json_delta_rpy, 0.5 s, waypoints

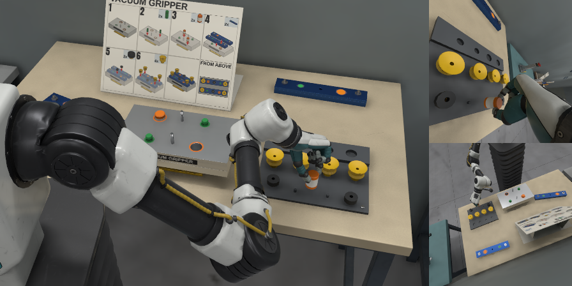R 361 -575 84, -29 -29 -91, 70 -72 0, 13, tips 15 27 124, 15 64 125, 6 45 63, -10 41 57, -21 41 52. Base. Camera -467 -394 938, 73 5 -68, 6 -100 -1

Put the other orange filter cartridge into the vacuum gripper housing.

{"arm": {"position": {"x": 20.8, "y": 83.8, "z": 36.2}, "rotation": {"roll": 0.1, "pitch": 0.3, "yaw": 22.8}, "grip": 0.00, "thumb": {"thumb_x": 0.7, "thumb_y": 15.1, "thumb_z": -3.8}, "index": {"index_x": 2.1, "index_y": -14.3, "index_z": -4.2}, "middle": {"middle_x": -0.1, "middle_y": -0.1, "middle_z": -0.2}, "ring": {"ring_x": -0.2, "ring_y": 2.1, "ring_z": -1.1}, "little": {"little_x": -0.1, "little_y": 1.2, "little_z": -1.1}}, "base": {"forward": 0.6, "left": -0.2, "turn_left": 0.0}}
